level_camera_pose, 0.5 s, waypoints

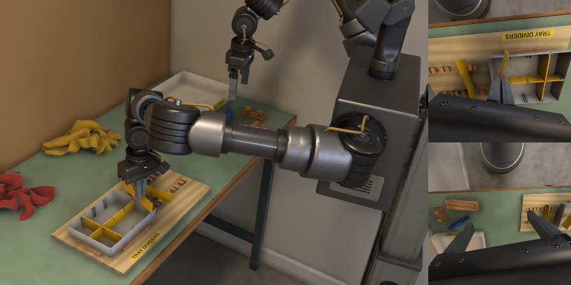R 117 682 1363, 0 100 0, -34 0 -94, 110. L -149 888 1087, 0 100 1, -75 1 -66, 2. Camera 990, 3 54 84, 100 -6 0
R529670591500600500466500406110 L463722522500600501425501434002

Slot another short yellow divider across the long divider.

R529671591 L455725519500600500449500414000
